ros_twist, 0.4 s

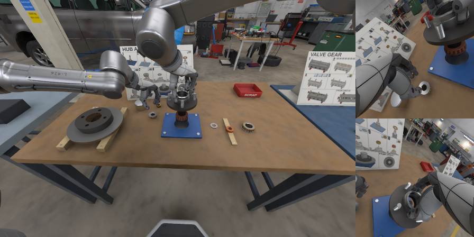R 549 0 165, 0 0 -100, 71 -70 0, 53, tips 13 14 134, 27 82 135, 9 83 135, -11 47 60. L 607 146 75, 0 0 -100, -82 57 0, 35, tips 15 -27 133, 25 -78 135, 6 -78 135, -11 -43 70. Base. Camera 141 4 414, 74 2 -67, 3 -100 0

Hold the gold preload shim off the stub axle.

right_twist: {linear: {x: 0.060, y: -0.097, z: 0.109}, angular: {x: 0.00, y: 0.00, z: 0.00}}
right_gripper: {position: 0.037}
right_thumb: {thumb_x: 0.000, thumb_y: 0.000, thumb_z: 0.000}
right_index: {index_x: 0.000, index_y: 0.000, index_z: 0.000}
right_middle: {middle_x: 0.000, middle_y: 0.000, middle_z: 0.000}
right_ring: {ring_x: 0.000, ring_y: 0.000, ring_z: 0.000}
left_twist: {linear: {x: -0.033, y: -0.083, z: 0.167}, angular: {x: 0.00, y: 0.00, z: 0.00}}
left_gripper: {position: 0.045}
left_thumb: {thumb_x: 0.000, thumb_y: 0.013, thumb_z: 0.003}
left_index: {index_x: 0.002, index_y: -0.006, index_z: 0.002}
left_middle: {middle_x: 0.000, middle_y: -0.009, middle_z: 0.002}
left_ring: {ring_x: 0.000, ring_y: 0.000, ring_z: 0.000}
cmd_vel: {linear: {x: 0.000, y: 0.000}, angular: {z: 0.000}}
